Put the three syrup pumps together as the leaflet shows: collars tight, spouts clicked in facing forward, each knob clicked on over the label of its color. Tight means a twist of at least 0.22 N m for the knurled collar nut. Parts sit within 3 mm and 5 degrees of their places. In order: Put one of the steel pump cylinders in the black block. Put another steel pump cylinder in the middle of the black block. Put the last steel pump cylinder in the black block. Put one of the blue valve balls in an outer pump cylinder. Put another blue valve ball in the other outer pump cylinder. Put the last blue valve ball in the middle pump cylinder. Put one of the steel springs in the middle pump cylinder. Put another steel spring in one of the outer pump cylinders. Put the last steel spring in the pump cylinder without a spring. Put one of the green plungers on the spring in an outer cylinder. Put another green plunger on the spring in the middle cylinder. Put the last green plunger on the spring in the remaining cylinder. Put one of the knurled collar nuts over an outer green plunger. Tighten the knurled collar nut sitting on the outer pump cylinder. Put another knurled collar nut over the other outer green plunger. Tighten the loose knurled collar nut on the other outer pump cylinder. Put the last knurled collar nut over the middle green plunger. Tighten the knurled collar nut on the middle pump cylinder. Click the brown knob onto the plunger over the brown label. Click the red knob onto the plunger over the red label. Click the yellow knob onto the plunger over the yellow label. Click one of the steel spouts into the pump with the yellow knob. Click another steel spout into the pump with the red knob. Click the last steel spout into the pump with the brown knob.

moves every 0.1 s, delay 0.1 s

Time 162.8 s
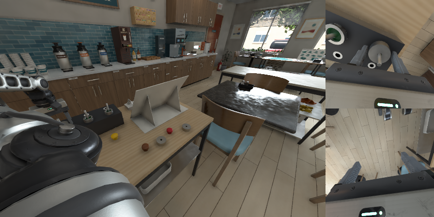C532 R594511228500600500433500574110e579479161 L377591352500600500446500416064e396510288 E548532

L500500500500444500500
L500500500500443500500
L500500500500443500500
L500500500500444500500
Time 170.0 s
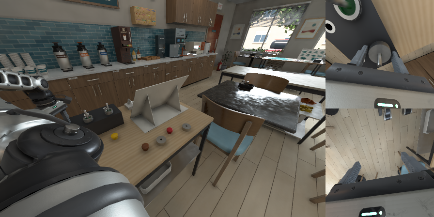C532 R594511228500600500433500574110e579479161 L377591353500600500505500400064e398507290 E548532

L500499500500444500500
L500499500500444500500
L500500500500444500500
L500500500500444500500
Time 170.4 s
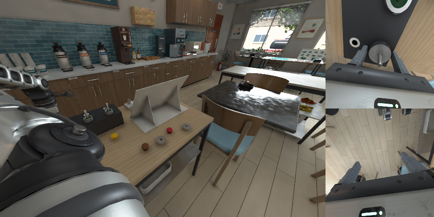C532 R594511228500600500433500574110e579479161 L377591352500600500577500437064e401503293 E548532

L500500500500456500500
L500500500500478501500e506493507
hold
L500500500500500500500
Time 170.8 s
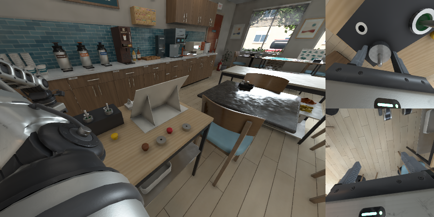C532 R594511228500600500433500574110e579479161 L377591352500600500598500483064e404499297 E548532

hold
L500500500500500500480
hold
hold
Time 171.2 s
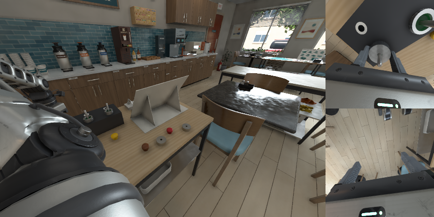C532 R594511228500600500433500574110e579479161 L377591352500600500598500483055e404499297 E548532

hold
L500500500500513500500
L500500500500535500500
L500500500500551500500
L500500500500556500500
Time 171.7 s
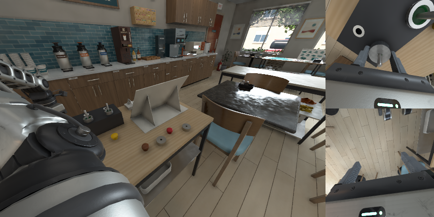C532 R594511228500600500433500574110e579479161 L377591352500600500592500460055e403500296 E548532

L500500500500556499500
L500500500500556499500
L500500500500556499500
L500501500500556500500
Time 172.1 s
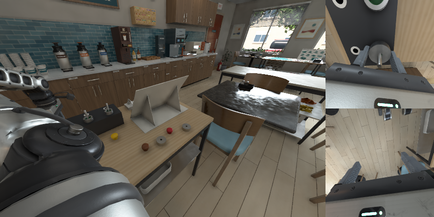C532 R594511228500600500433500574110e579479161 L377591352500600500532500405055e399506291 E548532

L500501500500556500500
L500501500500556500500
L500501500500557500500
L500501500500557500500
